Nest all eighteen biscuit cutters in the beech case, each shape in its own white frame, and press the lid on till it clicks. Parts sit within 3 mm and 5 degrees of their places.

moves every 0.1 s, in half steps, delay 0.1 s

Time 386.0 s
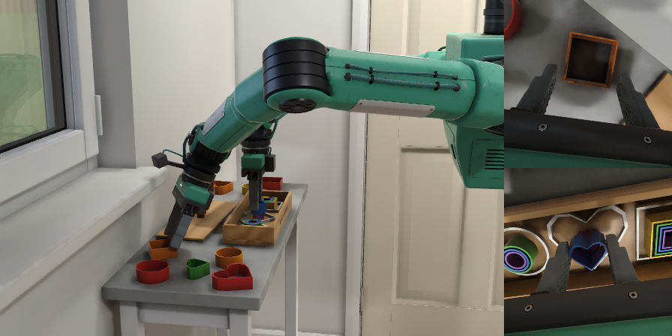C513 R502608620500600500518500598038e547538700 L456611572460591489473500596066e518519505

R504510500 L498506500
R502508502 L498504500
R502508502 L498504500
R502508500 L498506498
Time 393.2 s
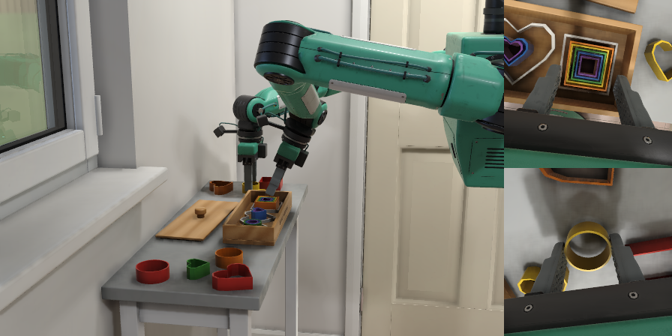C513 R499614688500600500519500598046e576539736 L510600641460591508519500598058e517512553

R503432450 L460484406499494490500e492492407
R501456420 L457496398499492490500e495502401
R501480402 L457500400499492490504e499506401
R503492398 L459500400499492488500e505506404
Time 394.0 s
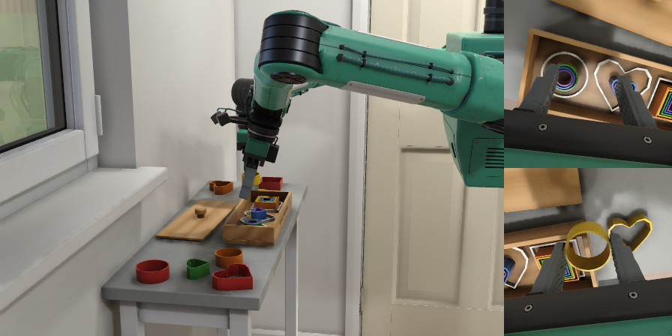C513 R499600655501600500519499598046e561534723 L493595601474596504509498600062e518510513

R502498394e450496431 L461498402499490486500
R504498394 L461498402499490488500
R505498396 L461498402497492488500
R503500398 L459500402497492488500e523510448
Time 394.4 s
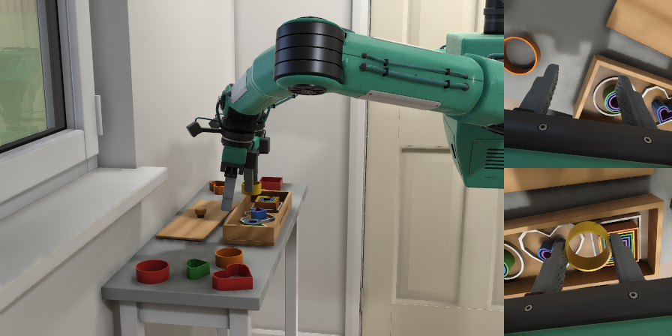C513 R499600632501600501519499598046e551533708 L484595579484599503501498600062e523512495

R503500398 L459498404499492488500e522508454
R503500400 L461498404499492488500e522512456
R504504410 L462508406499492490500e517518465
R503512426 L462524412499492492500e510522477
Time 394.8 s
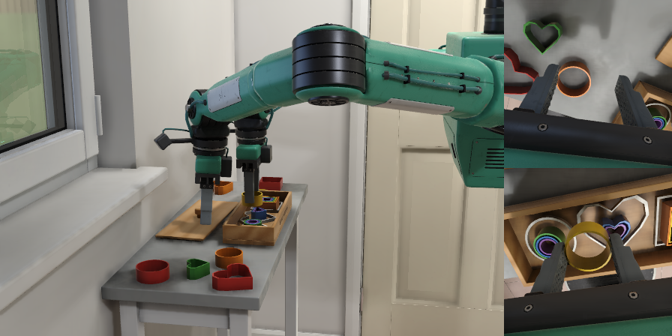C513 R500601609501600501519499598046e543534690 L475595557494600501495499600062e529515483

R502518452 L472540437499494492500
R502518480 L489556471
R502514496 L501554494
L502536502
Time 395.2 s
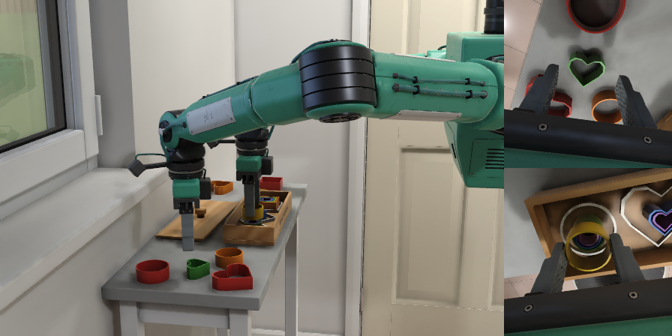C513 R500604597501600501519499598046e540536680 L469604542499600501491499600062e530520479

L502518500
hold
hold
hold
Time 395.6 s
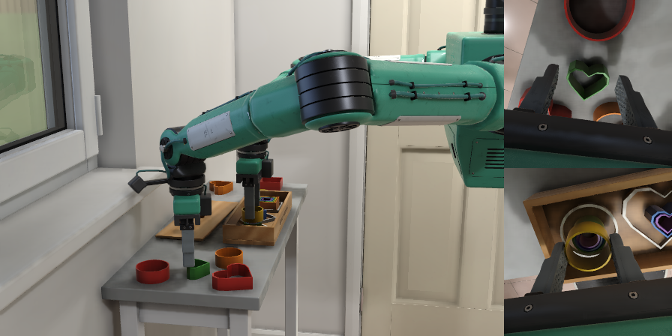C513 R500605597500600500519500598046e540537680 L469610542499600500491500600062e530523480

L502498502
hold
R502500504 L504498504
R504500504 L503498506
hold
R502498502
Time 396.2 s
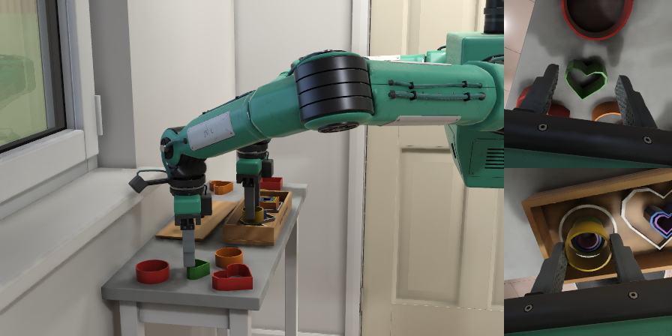C513 R500605597500600500519500598046e540537681 L469610543499600500491500600062e530523480

R502498502
hold
L504498500
R502500500 L508500501
R502504500 L510502501500498500500
R502508502 L510504499
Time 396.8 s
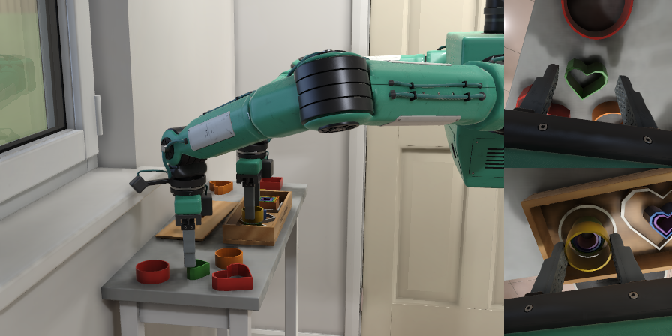C513 R500606597500600500519500598046e540537681 L469610543499600500491500600062e530523480

R502510502 L508506501
R502510502 L506506501
R502508500 L504506502
R502508500 L502506500
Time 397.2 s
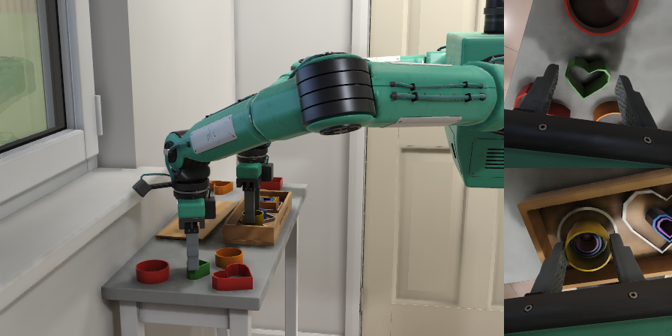C513 R500608598501600500519500598046e540538680 L471612543499600500490499599062e530524479

R504510500 L502506500
R504510502 L502506502
R502510502 L502504502
R502508502 L502504502
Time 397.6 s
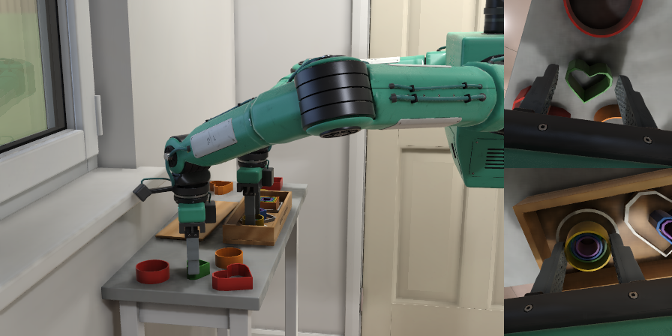C513 R500610597500600500519500598046e540540680 L471614543499600500490499599062e530525479

R502508500 L502506502
R502506500
L504500500
Le495496508
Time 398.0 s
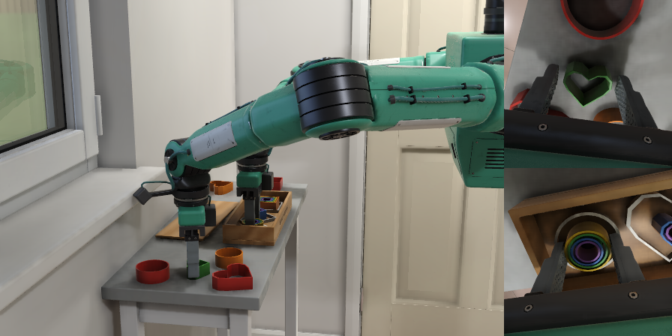C513 R500613597500600500519500598046e540541680 L471615543499600500490499599062e530526480

hold
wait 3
L502496500
hold
L502496500
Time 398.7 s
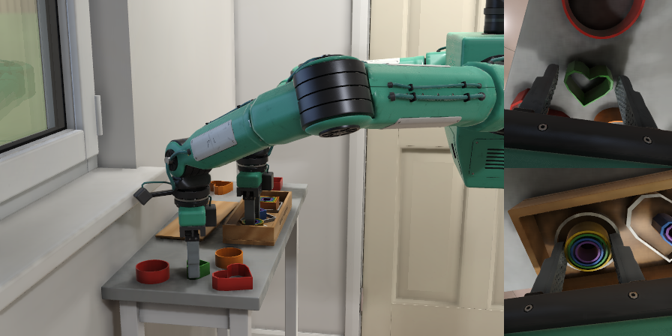C513 R500613597500600500519500598046e540541680 L471615543499600500490499599062e529525480

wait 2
R502498502500500500510 L502498500500500500479
R502498502500500500507
hold
L502498502
